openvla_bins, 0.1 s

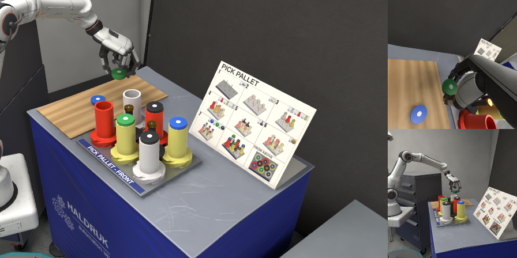R -288 -223 1762, -7 80 59, 99 1 10, 51, tips 22 29 176, 34 102 178, 9 101 178, -14 61 80, -31 59 72. Base. Camera 1053, 6 -81 -59

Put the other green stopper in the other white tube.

136 132 113 128 128 128 69 128 128 128 128 128 128 128 128 128 128 128 128 128 128 128 128 128 128
